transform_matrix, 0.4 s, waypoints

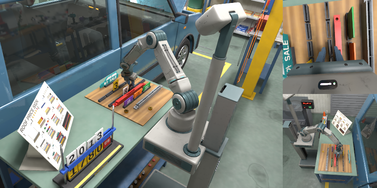R 575 -268 916, 0 -37 -93, -100 1 0, 29. Base. Camera -256 1067 1905, 40 -72 -56, -84 -53 9
matrix: -0.009 -1.000 -0.005 0.575 -0.927 0.010 -0.374 -0.268 0.374 0.001 -0.927 0.916; gripper: 0.029
base: 0.000 0.000 0.000

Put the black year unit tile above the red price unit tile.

matrix: -0.010 -1.000 -0.003 0.575 -0.927 0.010 -0.374 -0.268 0.374 -0.001 -0.927 0.909
